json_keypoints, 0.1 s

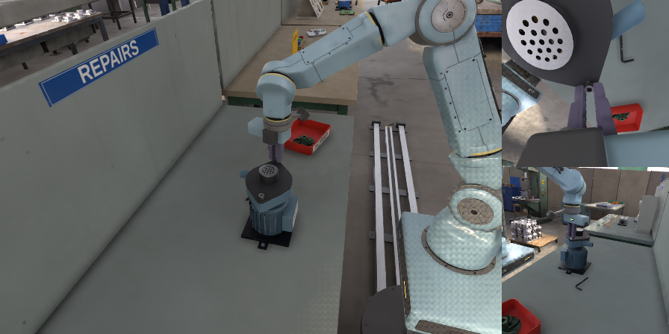R 535 -1 186, 0 1 -100, 94 -33 0, 11. Camera 388 629 648, 26 -75 -61, -96 -29 -6
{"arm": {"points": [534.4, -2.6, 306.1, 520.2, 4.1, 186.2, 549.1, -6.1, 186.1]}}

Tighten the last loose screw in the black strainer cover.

{"arm": {"points": [536.8, 1.0, 306.1, 528.1, 12.3, 186.2, 547.2, -7.8, 186.1]}}
